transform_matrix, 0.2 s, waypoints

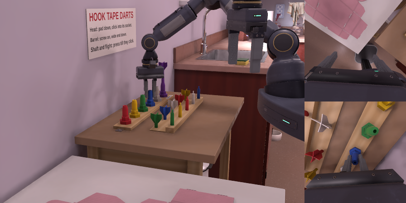R 524 -433 900, 0 0 -100, 100 4 0, 21. L 430 270 1140, 0 0 -100, 0 -100 0, 110. Camera 780 1034 1266, -17 -95 -26, -98 18 0
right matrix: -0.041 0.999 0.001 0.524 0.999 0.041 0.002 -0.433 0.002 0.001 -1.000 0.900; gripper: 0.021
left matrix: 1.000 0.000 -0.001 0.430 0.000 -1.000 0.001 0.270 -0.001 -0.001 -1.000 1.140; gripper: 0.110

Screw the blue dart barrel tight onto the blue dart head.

right matrix: 0.464 0.886 0.001 0.525 0.886 -0.464 0.002 -0.433 0.002 0.000 -1.000 0.899; gripper: 0.000
left matrix: 1.000 0.000 -0.002 0.431 0.000 -1.000 0.000 0.270 -0.002 0.000 -1.000 1.140
